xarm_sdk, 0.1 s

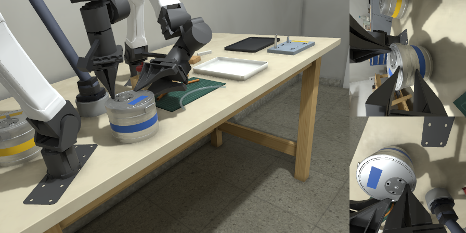R 132 -140 904, -3 13 -99, -97 -23 0, 0. L 184 -81 881, -45 -75 -49, 24 43 -87, 34. Camera 404 -731 1129, -19 88 -44, 98 15 -13
right.set_servo_cartesian([132.1, -140.1, 903.7, -179.8, 7.4, -76.9])
right.set_gripper_position(3)
left.set_servo_cartesian([183.9, -80.9, 880.8, -119.3, -0.9, 149.4])
left.set_gripper_position(386)

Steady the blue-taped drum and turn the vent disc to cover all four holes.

right.set_servo_cartesian([131.4, -137.2, 903.7, -179.9, 7.1, -83.4])
right.set_gripper_position(0)
left.set_servo_cartesian([183.9, -80.9, 880.9, -119.5, -1.0, 149.5])
left.set_gripper_position(387)
